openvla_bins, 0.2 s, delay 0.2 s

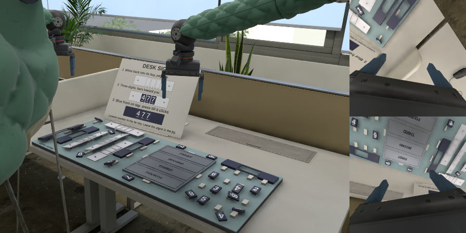R 24 -71 1172, -3 94 33, -99 -6 8, 110. L -491 -189 1455, -3 94 33, -99 -6 8, 110. Camera 560, 3 -94 -34

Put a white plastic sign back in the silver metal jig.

130 158 101 127 158 139 128 147 156 110 128 144 133 159
